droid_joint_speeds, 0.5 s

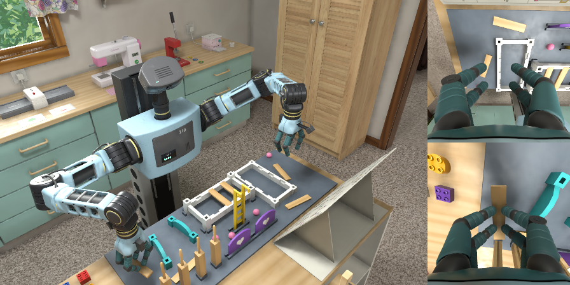R joints 130 74 -117 102 -78 99 105, 438 -386 84, 1 -1 -100, -20 98 -1, 7, tips 19 -11 129, 19 12 129, -19 12 129, -19 -11 130. L joints 133 44 -110 83 -62 105 -54, 485 255 201, 0 0 -100, 0 -100 0, 39, tips 19 28 131, 19 -27 131, -19 -27 131, -19 27 131. Torso joints 445. Base. Camera 1069 -591 923, -63 53 -57, 66 75 -4

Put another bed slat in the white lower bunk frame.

[0.03, -0.20, 0.15, 0.40, 0.16, -0.15, -1.06, 1.00, 0.000, 0.000, 0.000, 0.000, 0.000, 0.000, 0.000, 0.000, 0.000, 0.000, 0.000, 0.000, 0.00, 0.00, 0.00, 0.00, 0.00, 0.00, 0.00, 0.65, 0.000, 0.000, 0.000, 0.000, 0.000, 0.000, 0.000, 0.000, 0.000, 0.000, 0.000, 0.000, 0.000, 0.000, 0.000, 0.000]
